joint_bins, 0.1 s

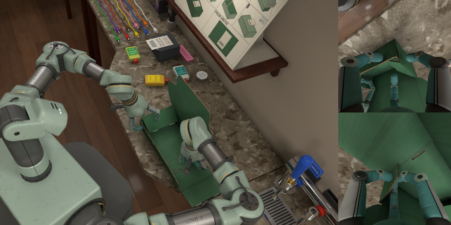R joints 80 31 -87 107 -142 107 134, 503 -117 28, 16 0 -99, 4 100 0, 0, tips 0 -13 130, 2 2 133, -8 2 133. L joints 80 42 -84 124 -143 96 125, 481 123 70, 34 -19 -92, 33 94 -7, 58, tips 0 36 139, 31 -18 139, -33 -20 140. Torso joints 315. Base. Camera -51 -444 1075, 48 41 -77, 71 -70 7

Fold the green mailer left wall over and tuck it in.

128 128 128 128 128 128 128 24 128 128 128 128 128 128 128 128 128 130 122 125 120 134 131 121 116 128 129 128 127 129 127 128 128 127 128 128 128 128
